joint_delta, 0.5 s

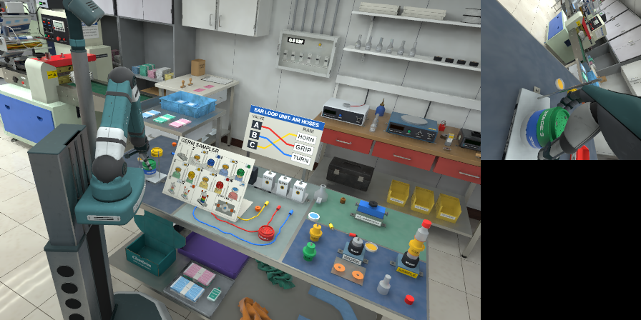R joints -87 33 127 -21 -31, 86 498 928, 31 13 -94, -37 93 0, 76, tips 15 -3 125, 24 88 126, 6 89 126. Torso joints 701. Base. Camera 429 -1027 1786, 9 88 -47, 99 -5 9

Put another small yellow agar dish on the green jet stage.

R500465505529500495t501508499i500502499m500504499 B500500500
